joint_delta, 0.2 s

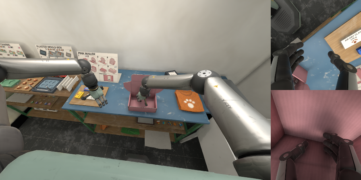R joints 85 5 -119 73 -52 -17 49, 635 -10 853, 38 1 -93, -33 94 -12, 41, tips 0 -30 145, 23 28 146, 0 29 146, -23 29 147. L joints 105 52 -122 106 -68 3 10, 497 315 956, 0 0 -100, 68 74 0, 69, tips 0 44 145, 23 -43 147, 0 -42 147, -23 -43 147. Torso joints 815. Base. Head 6 49. Camera 134 10 1539, 65 7 -76, 10 -99 0

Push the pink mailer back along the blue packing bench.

R490468494389521555444501t500500500i500500500m500500500 L506520484482507505382501t500500500i500500500m500500500r500499500 B500500500 E501500
